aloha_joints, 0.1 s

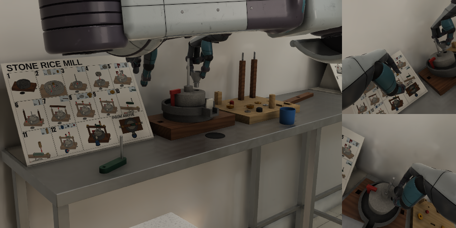R joints 125 42 -102 116 51 -66 88, 739 -42 197, 6 15 -99, 100 0 7, 21, tips 21 29 153, 22 86 155, 9 55 79. L joints 104 82 -84 136 32 -44 68, 643 267 230, 39 -17 -91, -89 18 -42, 26, tips 22 -26 153, 22 -91 155, 9 -54 93. Torso joints 431. Base. Camera -373 957 419, 76 -60 -25, -62 -78 0
[1.820, 1.439, -1.462, 2.378, 0.555, -0.761, 1.187, 0.22, 0.022, -0.026, 0.153, 0.022, -0.091, 0.155, 0.009, -0.054, 0.093, 2.176, 0.731, -1.775, 2.027, 0.893, -1.151, 1.532, 0.18, 0.021, 0.029, 0.153, 0.022, 0.086, 0.155, 0.009, 0.055, 0.079, 0.431, 0.000, 0.000, 0.000]

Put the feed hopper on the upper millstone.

[1.819, 1.438, -1.462, 2.378, 0.554, -0.761, 1.188, 0.22, 0.021, -0.026, 0.153, 0.022, -0.090, 0.155, 0.009, -0.054, 0.093, 2.173, 0.732, -1.776, 2.027, 0.889, -1.149, 1.533, 0.05, 0.023, 0.047, 0.149, 0.025, 0.068, 0.151, 0.009, 0.055, 0.079, 0.431, 0.000, 0.000, 0.000]
